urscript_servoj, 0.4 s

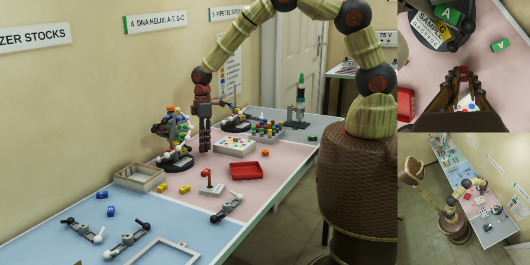R joints 4 23 36 78 9 44 -38, 643 -14 45, -1 11 -99, 45 -89 -10, 18. Torso joints 164. Base. Camera 322 1284 603, 24 -91 -35, -97 -23 -5
servoj([0.0730, 0.4025, 0.6276, 1.3663, 0.1584, 0.7640, -0.6602])
rq_move(221)
set_torso([0.164])
set_base([0.000, 0.000, 0.0000])

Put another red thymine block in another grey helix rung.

servoj([0.1809, 0.2665, 0.6031, 1.4509, 0.1480, 0.8417, -0.6507])
rq_move(232)
